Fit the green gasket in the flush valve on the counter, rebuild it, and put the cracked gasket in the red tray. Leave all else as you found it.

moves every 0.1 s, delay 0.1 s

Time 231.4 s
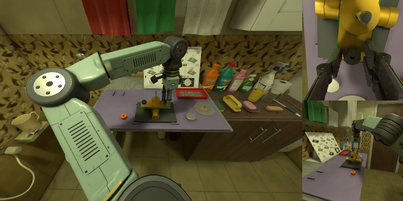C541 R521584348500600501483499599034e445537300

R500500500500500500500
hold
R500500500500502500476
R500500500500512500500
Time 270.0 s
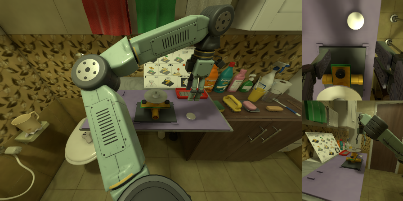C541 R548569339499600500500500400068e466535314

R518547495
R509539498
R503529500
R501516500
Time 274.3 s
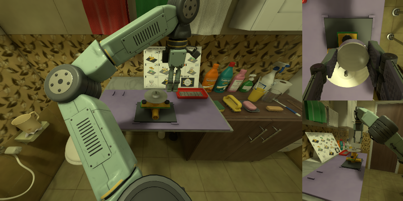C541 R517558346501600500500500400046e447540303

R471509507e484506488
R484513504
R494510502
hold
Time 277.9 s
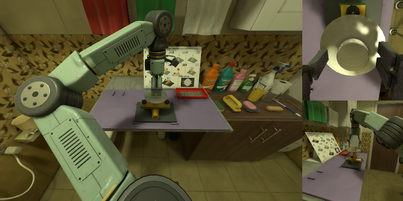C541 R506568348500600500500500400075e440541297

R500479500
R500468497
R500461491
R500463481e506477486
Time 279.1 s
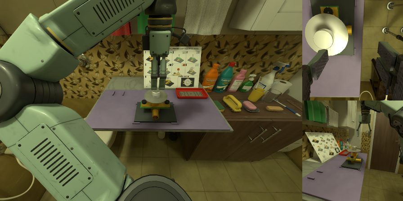C541 R506545331500600500500500400075e441527285

hold
hold
hold
hold
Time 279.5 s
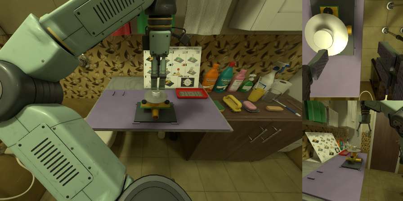C541 R506545331500600500500500400075e441527285

hold
hold
hold
hold
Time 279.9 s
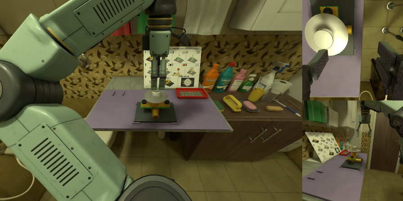C541 R506545331500600500500500400075e441527285

done
